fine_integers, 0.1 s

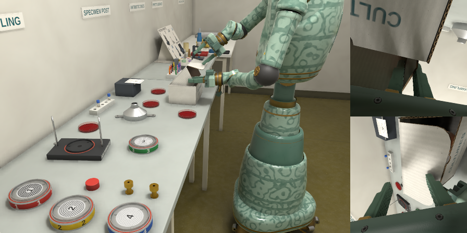R 422 -7 225, 73 26 -64, -60 -21 -77, 61. L 452 75 129, 100 3 -8, -3 100 -3, 16. Base. Camera 197 1453 523, 22 -89 -39, -97 -23 -1
42186,-750,22484,-19120,13546,-6369,6056,45179,7457,12898,-516,16498,-59,1623,0,0,0

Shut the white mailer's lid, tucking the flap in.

42161,-797,22626,-19110,13586,-6354,6068,45162,7452,12884,-502,16482,-47,1740,-6,5,2
